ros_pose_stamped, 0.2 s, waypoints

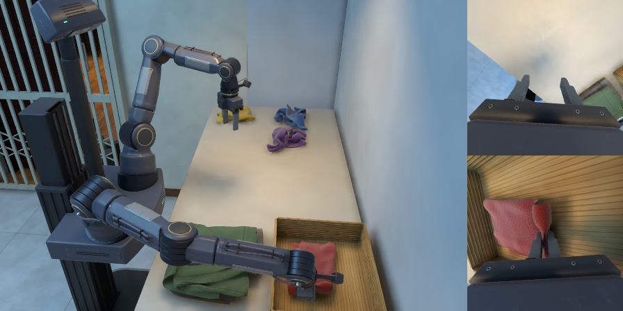R 713 -287 41, 21 47 -86, 0 -88 -48, 10. L 418 277 282, 0 0 -100, 65 -76 0, 59. Base. Camera 586 -1086 973, -10 85 -52, 99 11 -1
right_pose: {position: {x: 0.7132, y: -0.2867, z: 0.0409}, orientation: {x: -0.964, y: 0.026, z: -0.100, w: 0.245}}
right_gripper: {position: 0.0096}
left_pose: {position: {x: 0.4179, y: 0.2769, z: 0.2823}, orientation: {x: 0.939, y: 0.344, z: 0.001, w: 0.001}}
left_gripper: {position: 0.0595}
base: {forward: 0.0000, left: 0.0000, turn_left: 0.000}

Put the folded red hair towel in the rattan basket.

right_pose: {position: {x: 0.7133, y: -0.2866, z: 0.0406}, orientation: {x: -0.965, y: 0.026, z: -0.100, w: 0.243}}
right_gripper: {position: 0.0396}
left_pose: {position: {x: 0.4180, y: 0.2770, z: 0.2823}, orientation: {x: 0.939, y: 0.344, z: 0.001, w: 0.001}}
base: {forward: 0.0000, left: 0.0001, turn_left: 0.000}
